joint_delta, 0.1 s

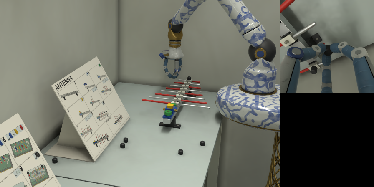R joints 7 33 -22 107 18 44 22, 469 -186 103, 0 0 -100, 49 -87 0, 11, tips 0 -11 145, 11 8 146, -14 6 146. Torso joints 593. Base. Camera 80 1830 713, 25 -91 -33, -96 -27 2

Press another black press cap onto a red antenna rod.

R504588516389516525523500t500520488i474485481m528486481 B500500500
